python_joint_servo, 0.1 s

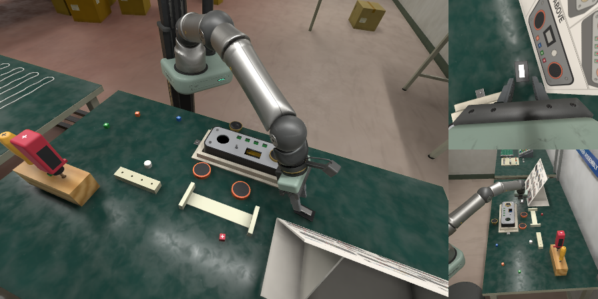R joints 13 65 14 45 3 49 -38, 833 -50 45, 39 20 -90, 45 -89 0, 38. Torso joints 440. Base. Camera 933 -393 550, -53 38 -76, 52 85 6
arm.servo_j([0.222, 1.139, 0.242, 0.785, 0.054, 0.854, -0.660])
arm.gripper.move(0.038)
torso.move(0.440)
base.move(0.000, 0.000, 0.000)

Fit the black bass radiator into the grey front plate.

arm.servo_j([0.212, 1.198, 0.259, 0.719, 0.065, 0.826, -0.671])
